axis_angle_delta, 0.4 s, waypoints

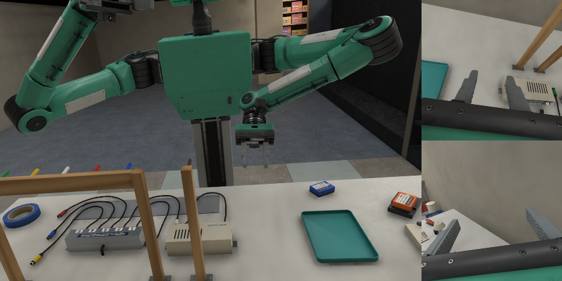R 503 -175 646, 79 61 -7, 61 -77 17, 110. L 489 95 217, 82 -16 -54, -17 -99 4, 46. Camera 1217 -36 589, -93 2 -37, 6 99 -9

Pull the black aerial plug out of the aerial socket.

right position: 0.0 0.0 0.0; rotation: -0.81 -0.55 0.22 0.1
left position: -3.4 -4.8 -6.3; rotation: 0.35 0.62 0.70 3.8; gripper: 3.6
